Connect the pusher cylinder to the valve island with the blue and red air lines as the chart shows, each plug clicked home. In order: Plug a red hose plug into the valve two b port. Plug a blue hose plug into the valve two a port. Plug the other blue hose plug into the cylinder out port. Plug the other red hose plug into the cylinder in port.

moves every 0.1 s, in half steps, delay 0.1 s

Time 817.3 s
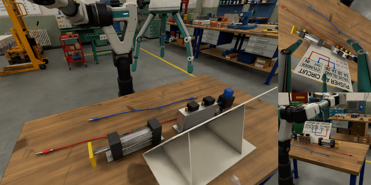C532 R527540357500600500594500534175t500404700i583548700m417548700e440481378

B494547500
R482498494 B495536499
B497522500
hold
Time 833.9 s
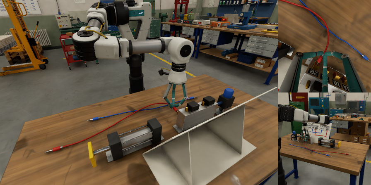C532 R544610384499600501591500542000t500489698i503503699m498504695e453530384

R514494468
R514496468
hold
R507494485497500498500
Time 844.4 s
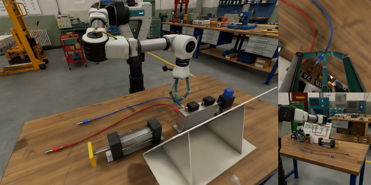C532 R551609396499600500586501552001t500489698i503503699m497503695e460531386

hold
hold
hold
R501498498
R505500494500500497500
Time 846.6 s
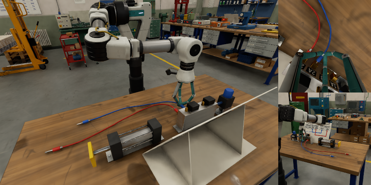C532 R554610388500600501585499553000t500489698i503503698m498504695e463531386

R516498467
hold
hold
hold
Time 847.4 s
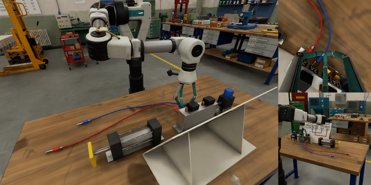C532 R555610386500600501585499552000t500489698i504503698m499504695e464531386

R498498509
R498498509
R498498509
hold
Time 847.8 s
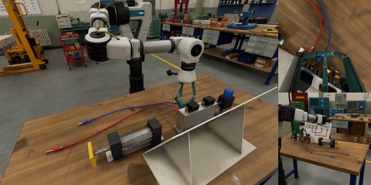C532 R555610386501600500585499552000t500489698i503503698m498503695e463531386

hold
Rt500538481i455473467m537476475
R501498506t500519492i477486486m517488491
Rt500497500i505502498m492502502
R500496507t500489502i516508501m483508505
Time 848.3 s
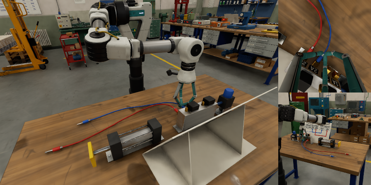C532 R555610386501600500585499552002t500488698i504504698m497504695e463531386

R497492508t500488502i519509502m481508505
R498484506i516508502m487506503
R496472505500502500500t500498500i504502500m497502500e496480495
R490460507500504500500t500501500i498499500m501500500
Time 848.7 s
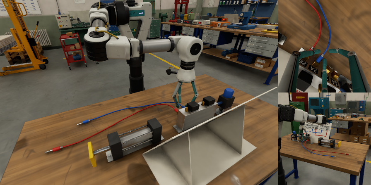C532 R554608387501600500585499552036t500476700i523513699m479512700e462530385

R470454507500512500500
R446454504502520501500
R413464499502532501500
R386474494502544501500
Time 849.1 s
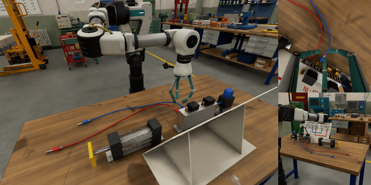C532 R546600387501600500590499543033t500477700i520511700m480512700e454526384

R366484491500552500500
R357488489500556500500
R355490489500556503500e357492522
R355490489500558503500e358486530
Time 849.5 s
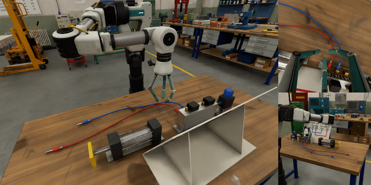C532 R522598385501600500599499512033t500477700i520511700m480512700e429526385

R356492490500558503500e358484540
R356494490502558501500
R359498490502558501500
R359502490502560501500
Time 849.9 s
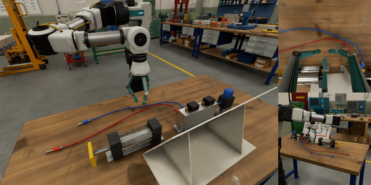C532 R496598382501600500597499477033t500477700i520511700m480512700e405524394

R363508488502562501500
R365512489500562503500
R366514491499564502500
R366516491499564502500
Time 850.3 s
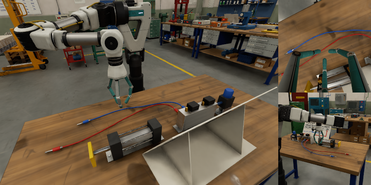C532 R472600380501600500582499442033t500477700i520511700m480512700e384521407

R366516491500562500500
R369518493500558500500
R379524493500548500500
R390530496500538503500
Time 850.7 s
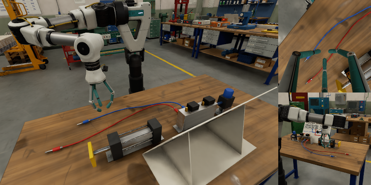C532 R449603378501600500556499417032t500477700i520511700m480512700e370516423

R409534501500524503500
R428534502
R451528505
R469518504
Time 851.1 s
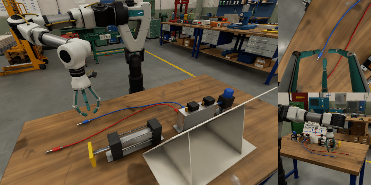C532 R435610378500600500547500412032t500477700i520511700m480512700e364514431

R485508503
hold
hold
hold
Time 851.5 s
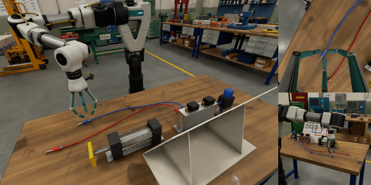C532 R432611378500600500547500412032t500477700i520511700m480512700e363513433

R503504500
R504510498
R504524495
R505534494500498500500
R505542496
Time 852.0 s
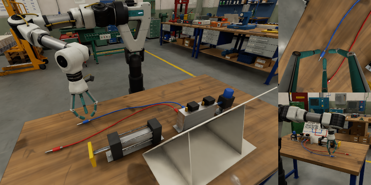C532 R433615377500600500547500412032t500477700i520511700m480512700e364515431

R505544496
R504536498498498499500
R502524501
R502510501
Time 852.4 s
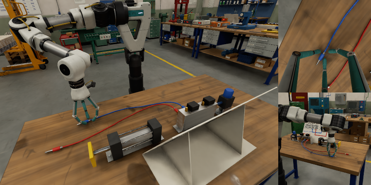C532 R433622376500600500548500413032t500477700i520511700m480512700e365517429

hold
R503500502500500500500
hold
R502498504
Rt500503500i497499500m503498500
Rt500506500i496498500m505497500
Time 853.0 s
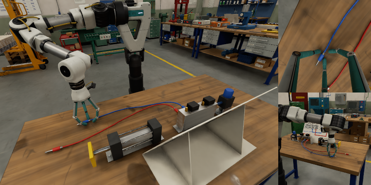C532 R433622376500600500549500413031t500478700i519511700m481511700e366517429

R499498504i496498500
R500498503502500501500t500506500i496497500m505497500
R500498503t500506500i496497500m505497500
Rt500501500i496498500m505497500
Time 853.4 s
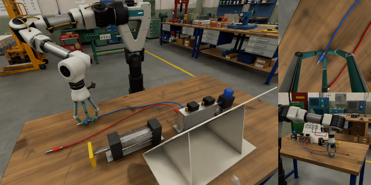C532 R433622376500600500549500413019t500485700i513507699m485509700e366517429

Ri496498500m501499499
Ri496498500
Ri496498500
Ri495497500
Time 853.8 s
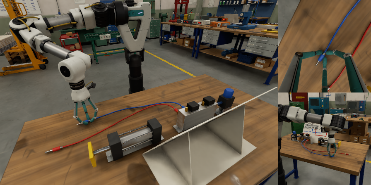C532 R433622376500600500549501413016t500484700i509505700m486509699e366517429

hold
Ri495497500
Ri495497500
Ri495497499
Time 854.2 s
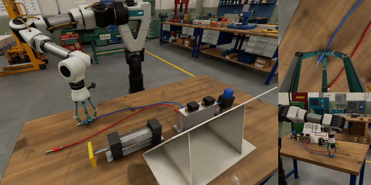C532 R433622376500600500549500413012t500484700i505503700m486508699e366517429

Rt500509497i490494495m508495497
Rt500526489i471483482m529483486
Rt500540480i456473467m545474472
Rt500534484i461475473m536479479
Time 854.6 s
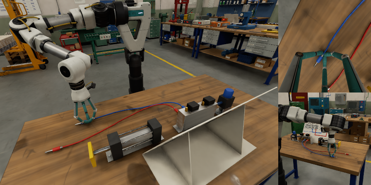C532 R433622376500600501549501413001t500488698i501502698m494504696e366517429

Rt500530487i465478477m531482483
hold
Rm530482483
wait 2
R503490502500498500500
R505482504
R510464503500494500500
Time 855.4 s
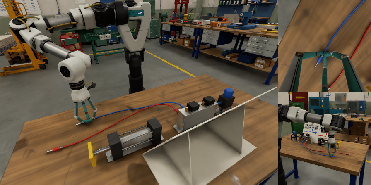C532 R433622376500600501549501413001t500488698i501502698m495504696e366517429

R518448503498490499500
R535434504500480500500e502482491
R551432506500470500500e512492481
R572442505500458500500e521502466
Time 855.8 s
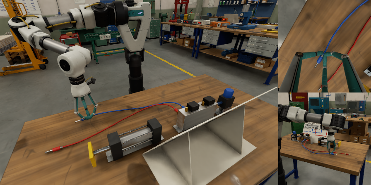C532 R437613377500600500556500417001t500488698i501502698m495504696e366515428

R586458506500448500500e534514453
R598476507500440500500e542518442
R606484506500436500500
R610490508500434500500
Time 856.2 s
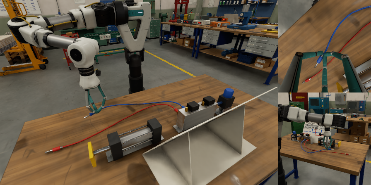C532 R452607377500600500579500438001t500488698i501502698m495504696e374518418

R612492508500434500500
R611492510500432500500
R612492508500432500500
R611492507500432500500
